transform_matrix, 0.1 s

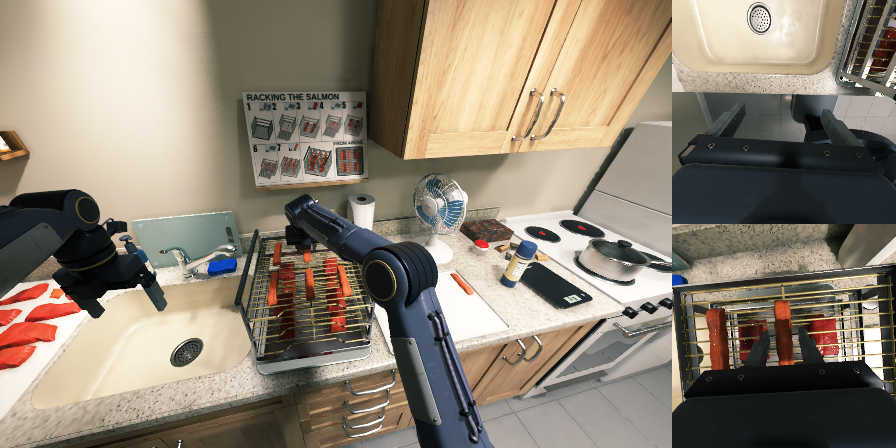R 677 5 409, 45 0 -89, 1 -100 1, 41. L 419 371 493, 0 0 -100, 0 -100 0, 110. Base. Head -8 32. Camera 62 -11 886, 84 -12 -53, -14 -99 0
right matrix: 0.891 0.005 0.454 0.677 0.007 -1.000 -0.003 0.005 0.454 0.006 -0.891 0.409; gripper: 0.041
left matrix: 1.000 0.003 -0.002 0.419 0.003 -1.000 0.002 0.371 -0.002 -0.002 -1.000 0.493; gripper: 0.110
base: 0.000 0.000 0.000
head: -0.139 0.560

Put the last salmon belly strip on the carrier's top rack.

right matrix: 0.891 0.006 0.454 0.673 0.008 -1.000 -0.003 0.001 0.454 0.006 -0.891 0.438
left matrix: 1.000 0.003 -0.001 0.418 0.003 -1.000 0.003 0.371 -0.001 -0.003 -1.000 0.493
